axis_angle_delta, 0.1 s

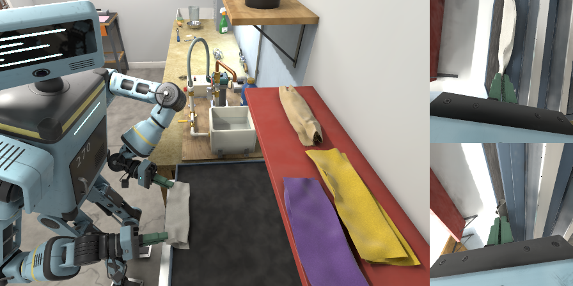R 405 -249 30, 92 35 -17, -15 -6 -99, 2. L 376 -45 22, 94 -26 -23, -22 6 -97, 5. Base. Camera 590 -599 746, -6 74 -67, 100 9 0

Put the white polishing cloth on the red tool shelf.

right position: 0.0 0.0 0.0; gripper: 0.0
left position: -0.1 0.1 -0.1; rotation: 0.29 -0.96 0.01 0.2; gripper: 0.4
base: 0.0 0.0 0.0
